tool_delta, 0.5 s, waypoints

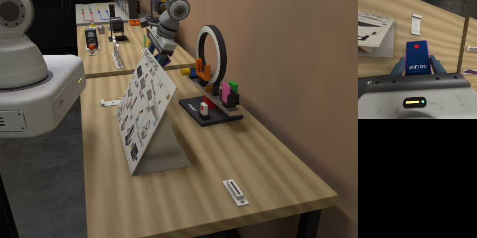R -103 362 1175, -42 89 16, -40 -35 85, 66. Base. Camera 1220, -1 44 90, 100 2 0

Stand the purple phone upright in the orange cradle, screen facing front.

R488449373499432500490 B500500500
